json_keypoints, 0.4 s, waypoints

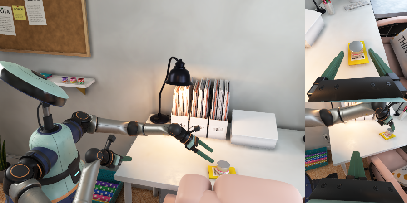R 368 79 167, 33 78 -53, 92 -38 1, 0. L 730 291 107, 82 8 -57, 9 -100 -1, 80. Camera 726 -875 892, -23 89 -40, 97 25 0
{"right": {"points": [329.0, -14.7, 230.5, 359.2, 83.2, 167.2, 377.7, 75.5, 167.4]}, "left": {"points": [631.6, 280.9, 175.4, 734.1, 240.7, 106.1, 725.2, 340.3, 107.4]}}

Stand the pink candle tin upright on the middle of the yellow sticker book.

{"right": {"points": [328.9, -14.6, 230.6, 359.2, 83.2, 167.2, 377.7, 75.6, 167.4]}, "left": {"points": [618.5, 280.0, 192.1, 720.6, 239.6, 122.4, 711.9, 339.2, 123.7]}}
